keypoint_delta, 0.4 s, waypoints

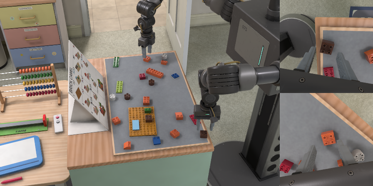R 17 1168 1703, 1 100 0, 54 0 84, 48. L 270 1170 1107, 0 100 0, -100 0 7, 48. Base. Camera 2035, -1 65 76, 100 2 0

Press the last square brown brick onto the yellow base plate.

R501504508499500500497500501 L500500499499500500499500500 B500500500
